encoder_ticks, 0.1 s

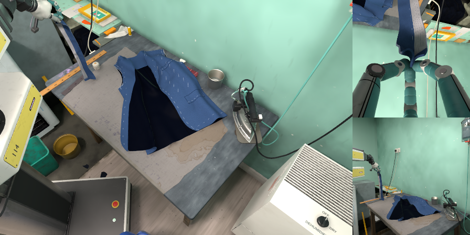R joints -90 21 21 -21 -49 -26, 114 642 1247, 26 65 -71, -61 68 40, 0, tips 0 -10 146, 5 6 145, -5 0 142. Torso joints 940. Camera 568 -354 1840, 5 56 -83, 100 -7 1
1022,21,21,1814,1488,1758,0,0,-10,146,5,6,145,-5,0,142,940

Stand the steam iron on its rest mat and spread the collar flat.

1022,20,20,1814,1488,1758,1,0,-3,143,-2,-1,140,0,1,140,940
